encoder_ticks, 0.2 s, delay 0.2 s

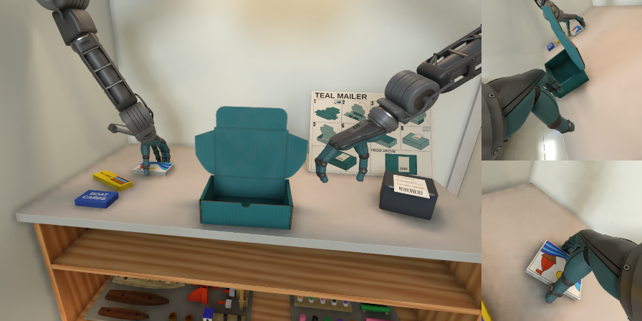R joints -9 68 -85 99 -128 44 46, -102 -404 14, 0 0 -100, -100 1 0, 96, tips 15 -12 123, 21 105 124, 4 106 126, -13 107 122. L joints 6 71 -80 125 36 -21 -26, 122 173 127, 0 0 -100, -5 100 0, 71, tips 15 -4 125, 21 -89 126, 4 -90 126, -13 -90 121. Torso joints 602. Base. Camera 738 14 387, -92 -12 -36, -14 99 2
1951,2827,1078,3169,587,2545,2570,96,15,-12,123,21,105,124,4,106,126,-13,107,122,2115,2852,1133,3472,2463,1810,1753,71,15,-4,125,21,-89,126,4,-90,126,-13,-90,121,602,0,0,2048

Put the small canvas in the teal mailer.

1951,2826,1079,3167,586,2544,2571,93,15,-5,125,21,103,125,4,101,125,-13,102,122,2116,2852,1133,3472,2463,1810,1753,70,15,-4,125,21,-89,126,4,-90,126,-13,-89,122,602,0,0,2048
